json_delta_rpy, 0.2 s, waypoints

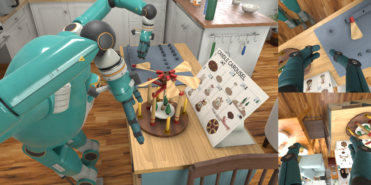R 334 -387 339, 34 0 -94, 0 100 0, 126, tips 0 -75 146, 12 74 147, -12 74 147. L 414 257 195, -10 1 -100, 47 88 -4, 24, tips 0 21 145, 12 -20 146, -12 -20 146. Base. Camera 304 -802 728, 7 80 -60, 100 -8 1

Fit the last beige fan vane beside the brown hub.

{"right": {"position": {"x": -0.1, "y": -0.1, "z": 0.0}, "rotation": {"roll": -0.1, "pitch": 0.0, "yaw": 0.0}}, "left": {"position": {"x": -11.9, "y": 52.8, "z": -28.0}, "rotation": {"roll": 0.4, "pitch": 0.3, "yaw": 9.0}, "thumb": {"thumb_x": 0.0, "thumb_y": 0.1, "thumb_z": 0.0}, "index": {"index_x": 0.0, "index_y": 0.5, "index_z": -0.1}, "middle": {"middle_x": 0.0, "middle_y": -0.5, "middle_z": -0.1}}, "base": {"forward": 0.1, "left": 0.1, "turn_left": 0.0}}
